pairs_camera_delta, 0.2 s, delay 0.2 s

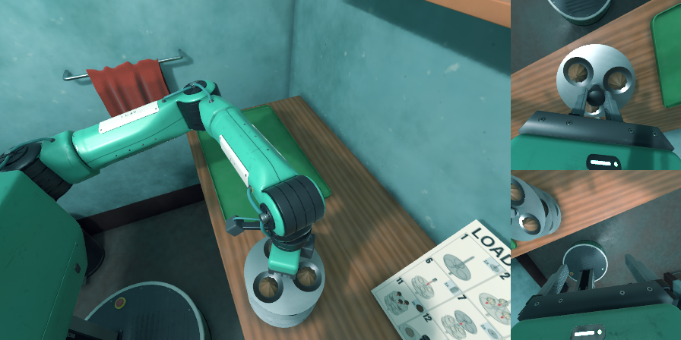R -46 297 279, 4 67 74, 16 73 -66, 110. L 61 190 511, 4 67 74, 25 -72 64, 31. Base. Camera 706, -4 -67 -74

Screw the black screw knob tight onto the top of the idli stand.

R: position x=+0 y=+0 z=+0 rotation rx=-0.1 ry=+0.0 rz=+0.0 | L: position x=-1 y=+2 z=+3 rotation rx=+0.5 ry=+0.5 rz=+1.1 grip=+19 | base forward=+0 left=+0 turn_left=+0.0
